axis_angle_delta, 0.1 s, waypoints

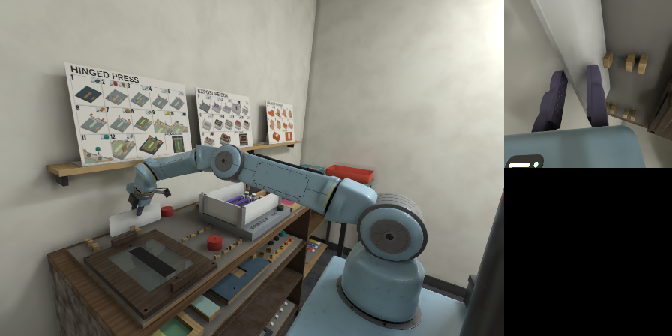R 859 99 881, 45 0 -89, -89 0 -45, 24. Base. Camera 61 528 1254, 54 -81 -21, -82 -57 6

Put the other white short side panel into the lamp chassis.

position: 0.7 0.0 -0.3; rotation: -0.13 -0.99 -0.07 0.2
base: 0.0 0.0 0.0
